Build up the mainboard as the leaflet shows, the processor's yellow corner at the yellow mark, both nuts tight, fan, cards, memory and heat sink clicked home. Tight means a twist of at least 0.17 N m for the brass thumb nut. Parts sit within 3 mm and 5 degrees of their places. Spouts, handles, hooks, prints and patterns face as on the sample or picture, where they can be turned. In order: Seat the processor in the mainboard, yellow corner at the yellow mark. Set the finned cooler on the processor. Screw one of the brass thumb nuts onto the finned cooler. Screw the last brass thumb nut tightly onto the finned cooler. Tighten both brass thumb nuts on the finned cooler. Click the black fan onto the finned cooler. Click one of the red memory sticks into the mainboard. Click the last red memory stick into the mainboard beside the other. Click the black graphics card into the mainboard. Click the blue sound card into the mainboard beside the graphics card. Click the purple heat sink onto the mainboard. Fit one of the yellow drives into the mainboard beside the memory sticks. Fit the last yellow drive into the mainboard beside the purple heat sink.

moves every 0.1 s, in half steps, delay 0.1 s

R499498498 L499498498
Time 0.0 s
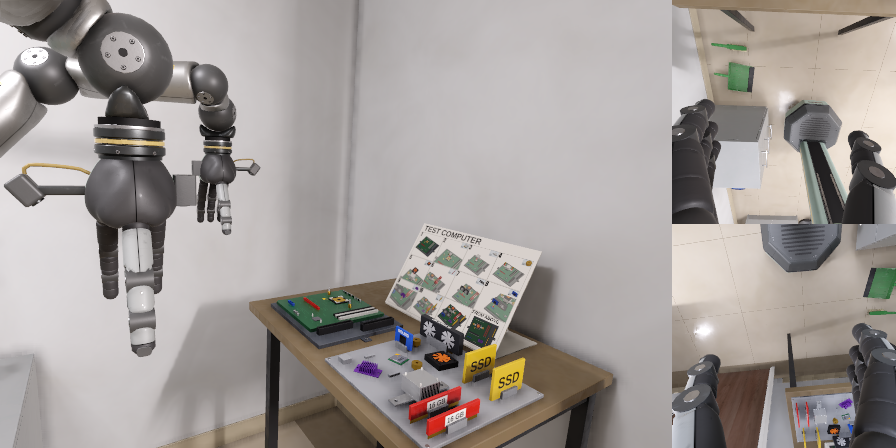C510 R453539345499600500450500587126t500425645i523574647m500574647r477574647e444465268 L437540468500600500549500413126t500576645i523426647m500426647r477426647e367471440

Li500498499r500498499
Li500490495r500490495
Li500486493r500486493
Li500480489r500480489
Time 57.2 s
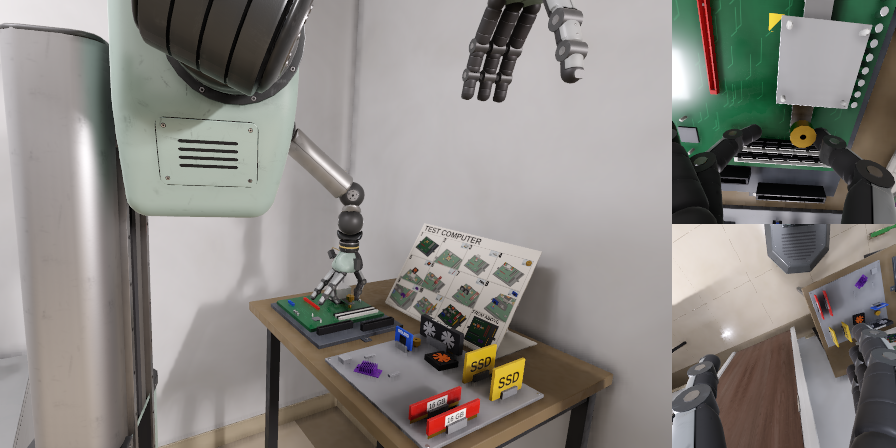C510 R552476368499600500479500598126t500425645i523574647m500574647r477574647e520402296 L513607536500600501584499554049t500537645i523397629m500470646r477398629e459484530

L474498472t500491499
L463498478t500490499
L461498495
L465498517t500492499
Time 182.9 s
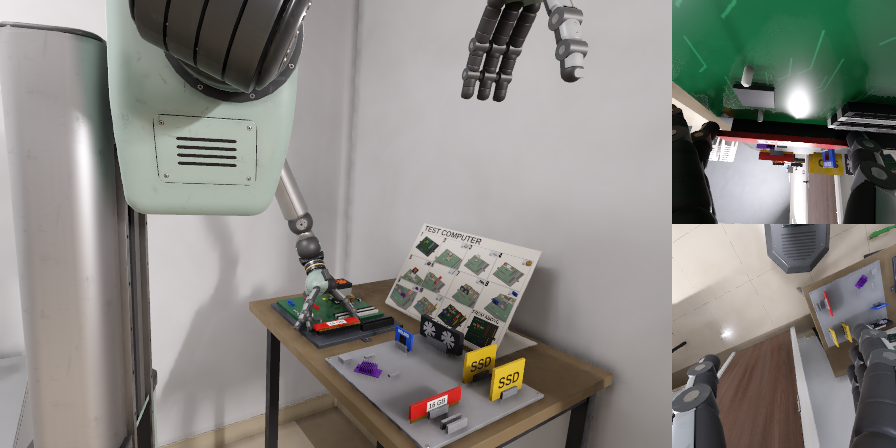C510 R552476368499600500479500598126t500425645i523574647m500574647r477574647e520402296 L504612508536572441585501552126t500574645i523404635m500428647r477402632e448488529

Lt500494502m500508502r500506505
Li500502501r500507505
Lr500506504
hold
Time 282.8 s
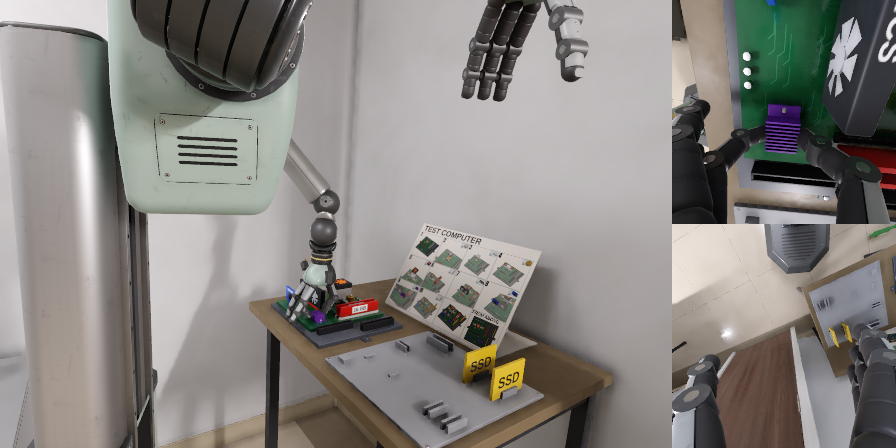C510 R552476368499600500479500598126t500425645i523574647m500574647r477574647e520402296 L492611516497600497585504553024t500520642i523422645m500478645r477411640e448481530

hold
L499498498
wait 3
Lt500462478m500556457
Lt500480492m500533485
Lt500501500m500501500
Lm500500501
Lm500500499
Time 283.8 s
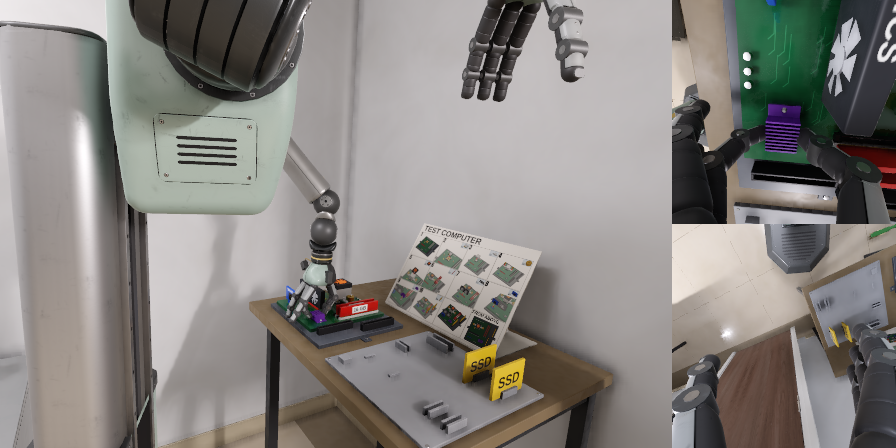C510 R552476368499600500479500598126t500425645i523574647m500574647r477574647e521402296 L492611516497600497585504553029t500522643i523422645m500476647r477411640e448481530

Lt500500499m500500499
Lt500501499m500500499
Lt500503500m500498500
Lt500503500
hold
Lt500501501i500493497r500496497
L498490497t500506502i500486492m500496501r500493495
L498476497t500510502i500486492m500492501r500493494
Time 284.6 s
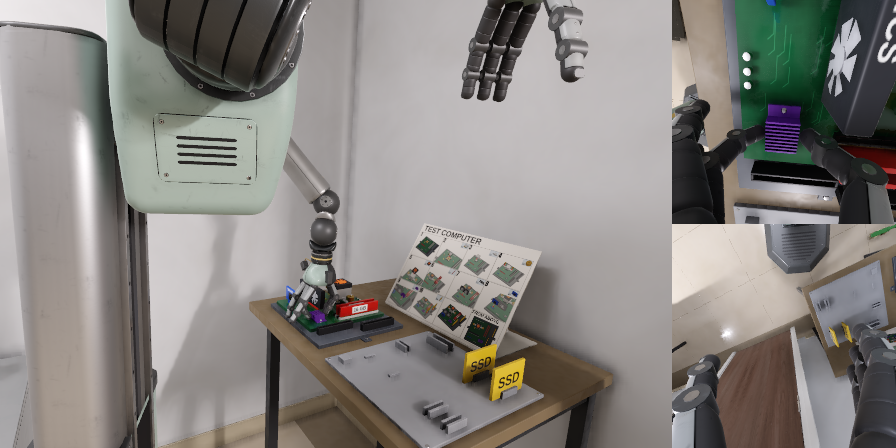C510 R552476368499600500479500598126t500425645i523574647m500574647r477574647e521402296 L492611516497600497585504553034t500526643i523419644m500474646r477410639e448481530

L507462489t500513501i500487491m500489500r500492494
L521452478t500514501i500489492m500488500
L541452465t500514501i500491493m500488500
L563460451t500514500m500488500r500496496
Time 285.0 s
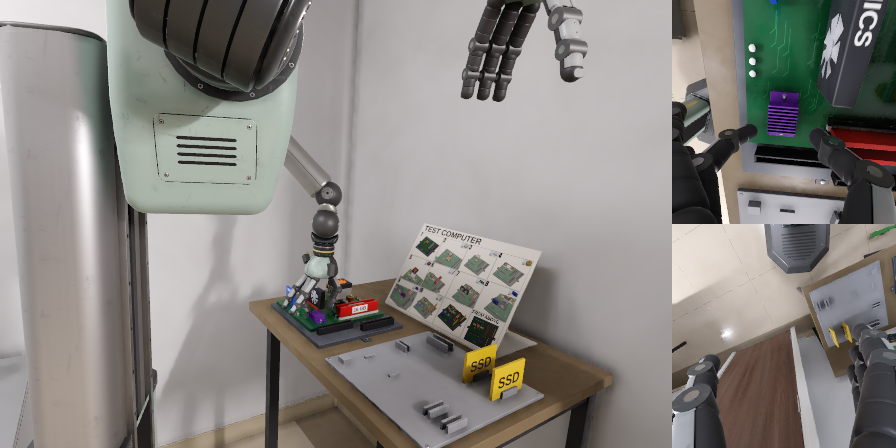C510 R551475368499600500479500598126t500425645i523574647m500574647r477574647e521402296 L496603514497600498585504553059t500538645i523403633m500462647r477402634e447479530

L576472441t500513500i500496497m500488500r500496496
L582480439t500513500m500488500
L582486436t500513500m500488500
L584488435t500513500m500488500
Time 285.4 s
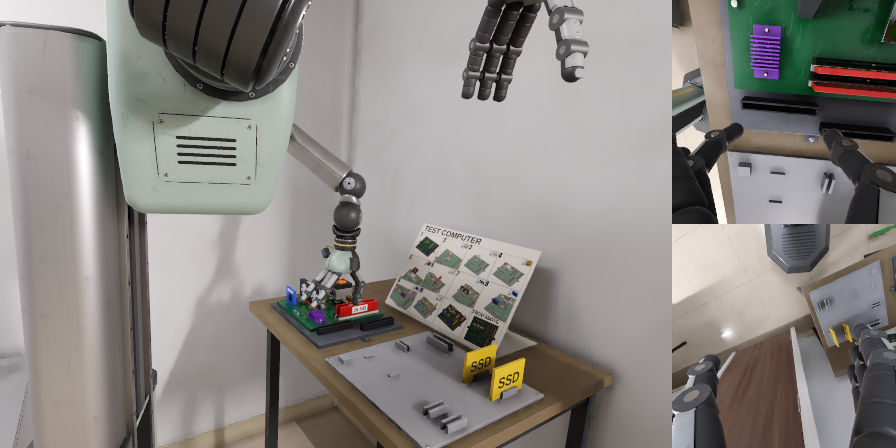C510 R552476368499600500479500598126t500425645i523574647m500574647r477574647e521402296 L513597502497600498585504553088t500553645i523398629m500448647r477402633e463484529

L582490433e596522481
L581490435e599518474
L582490436e595516469
L582490436
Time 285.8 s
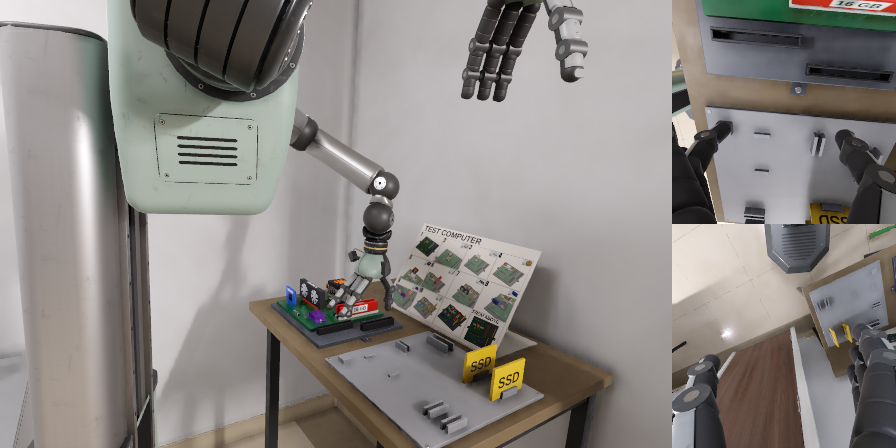C510 R552476368499600500479500598126t500425645i523574647m500574647r477574647e521402296 L531595488497600498585504553107t500563645i523398629m500438647r477402633e483488524

L581490435
L582490436502500499500
L581490437
L578490437502500499500
